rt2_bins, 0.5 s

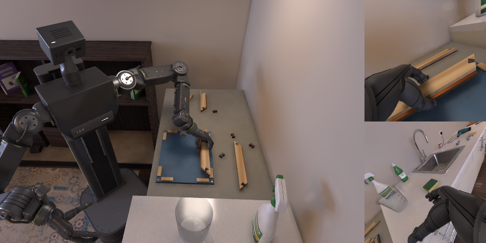R 545 -181 234, 16 88 -44, 92 -29 -25, 81, tips 13 -10 103, 18 89 104, 3 90 105, -11 90 102, -24 88 86. L 471 395 43, 29 -10 -95, -68 -72 -13, 37, tips 13 -15 105, 20 -65 105, 6 -64 105, -9 -36 47, -19 -35 42. Base. Camera 943 -173 881, -56 50 -66, 67 74 -1

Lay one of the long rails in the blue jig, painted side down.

0 128 128 128 128 128 128 0 128 128 128 128 128 128 128 128 128 128 128 128 128 128 128 127 129 112 127 129 127 184 128 128 128 128 128 128 128 128 128 128 128 128 128 128 128 128 128 128
